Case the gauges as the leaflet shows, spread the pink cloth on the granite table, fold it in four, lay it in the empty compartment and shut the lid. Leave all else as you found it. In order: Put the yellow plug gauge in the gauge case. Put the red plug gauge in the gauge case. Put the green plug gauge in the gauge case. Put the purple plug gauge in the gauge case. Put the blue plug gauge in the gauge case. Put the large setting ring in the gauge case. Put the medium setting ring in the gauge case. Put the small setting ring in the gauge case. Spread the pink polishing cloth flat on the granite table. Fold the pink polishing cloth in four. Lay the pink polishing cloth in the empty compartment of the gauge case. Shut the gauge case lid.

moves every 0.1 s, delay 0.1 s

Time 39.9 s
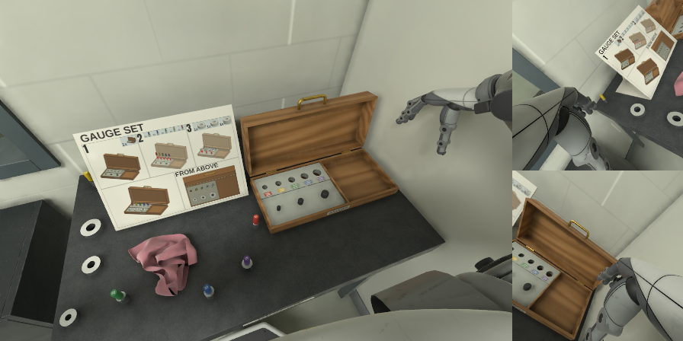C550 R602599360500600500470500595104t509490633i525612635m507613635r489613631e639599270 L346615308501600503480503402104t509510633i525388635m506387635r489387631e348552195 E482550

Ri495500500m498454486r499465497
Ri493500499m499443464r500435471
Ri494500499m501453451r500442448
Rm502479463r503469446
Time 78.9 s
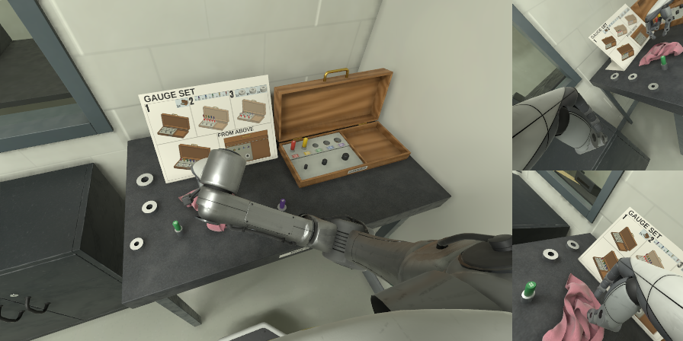C550 R464642345498600504445496584012t515531634i516571636m507547580r489544571e556636305 L359623290501600504487504401000t517461635i517439636m507453580r489456571e355551178 E482550

R460498464499495500500e477484523
R463500466499496501500e478480526
R474506475499497501500e484488514
R486510486e491498501
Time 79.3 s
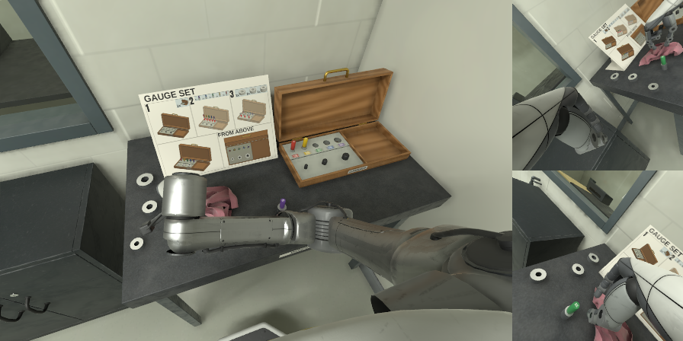C550 R447642330498600504440496580012t515531634i516571636m507547580r489544571e545630312 L359623290501600504487504401000t517461635i517439636m507453580r489456571e355551178 E482550

R495507494
R500502497500499500500
hold
hold
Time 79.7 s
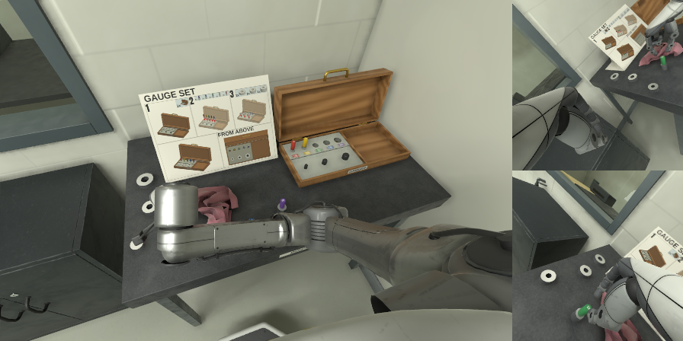C550 R444645328498600503439496579012t515531634i516571636m507547580r489544571e542630312 L359623290501600504487504401000t517461635i517439636m507453580r489456571e355551178 E482550

hold
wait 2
L501498500
hold
hold
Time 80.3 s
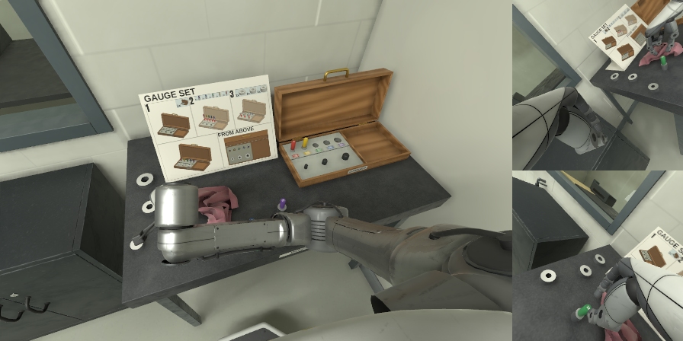C550 R444645328498600503439496579012t515531634i516571636m507547580r489544571e542630312 L359622290501600504487504401000t517461635i517439636m507453580r489456571e355551178 E482550

hold
R502506500500500501500
R502513500
R502516499 L502499499
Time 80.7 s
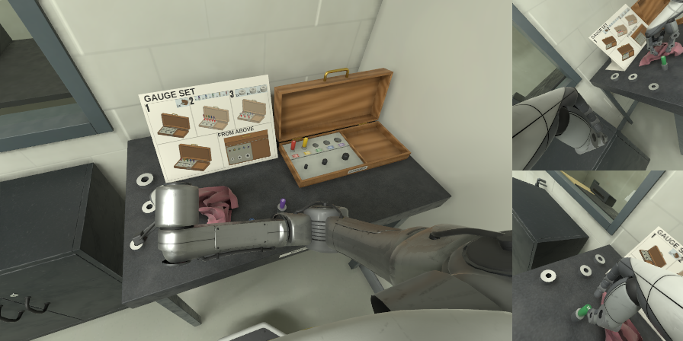C550 R444646328498600503439496579012t515531634i516571636m507547580r489544571e543630312 L359622290501600504487504401000t517461635i517439636m507453580r489456571e355551178 E482550

R501517499
R501515499
R502512499
R502506499
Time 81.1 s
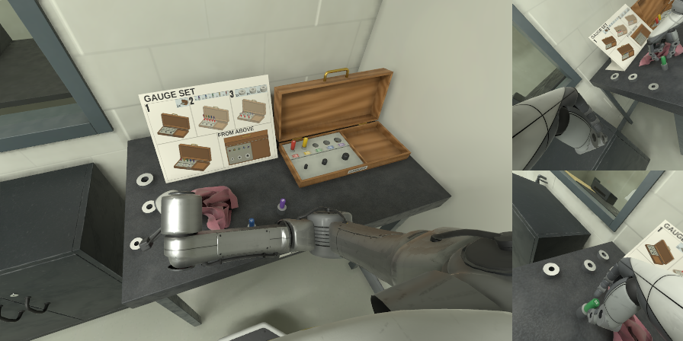C550 R444654328498600503439496579012t515531634i516571636m507547580r489544571e545632309 L359623290501600504487504401000t517461635i517439636m507453580r489456571e355551178 E482550

R502502500
R501500500
Rt500501500i500497500
Rt501504500i501494500
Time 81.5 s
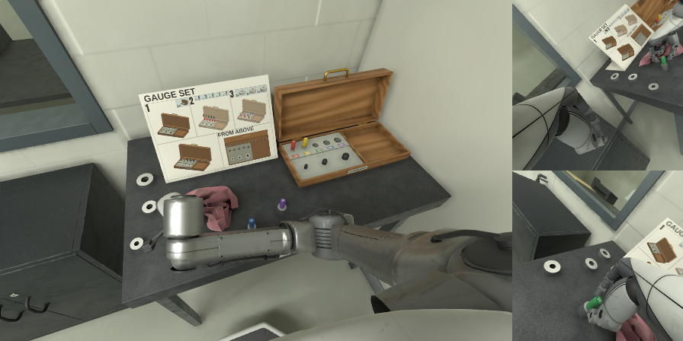C550 R444656328498600503439496579012t515531634i516571636m507547580r489544571e546633309 L359623290501600504487504401000t517461635i517439636m507453580r489456571e355551178 E482550

hold
Ri501494500
Rt500503500i500494500
Rt500499500i500494500
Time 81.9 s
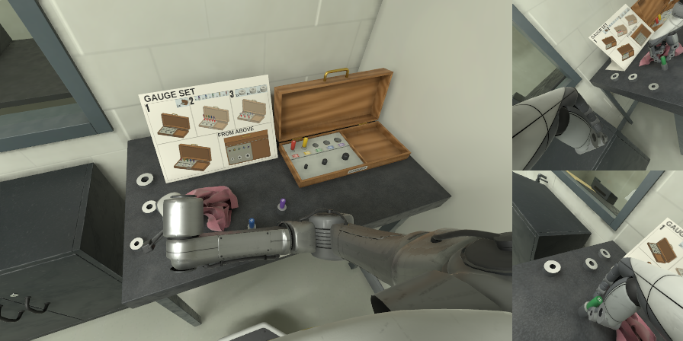C550 R444656328498600503439496579006t516534634i517565636m507547580r489544571e546633309 L359623290501600504487504401000t517461635i517439636m507453580r489456571e355551178 E482550

Rt500503499i500495498
Rt501511497i502490496m500500497r500500498
Rt502518494i503486493r500500497
Rt502518494i503485494m500500496r500500497
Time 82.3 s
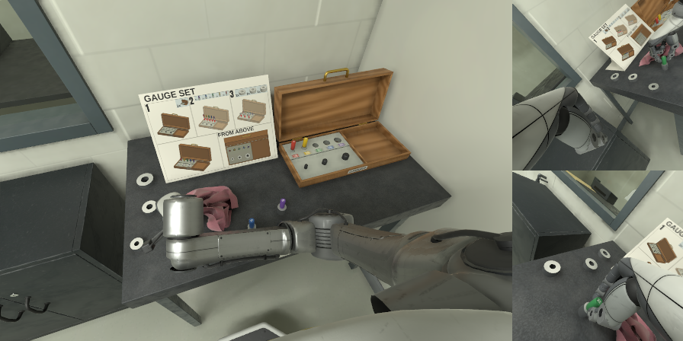C550 R444656328498600503439496579005t516533634i517561635m507547580r489544571e546633309 L359623290501600504487504401000t517461635i517439636m507453580r489456571e355551178 E482550

Rt501518495i502484494m500500497r500500497
Rt501516495i502484494m500500497r500500497
Rt501516495m500500497r500500497
Rt501516495m500500497r500501497
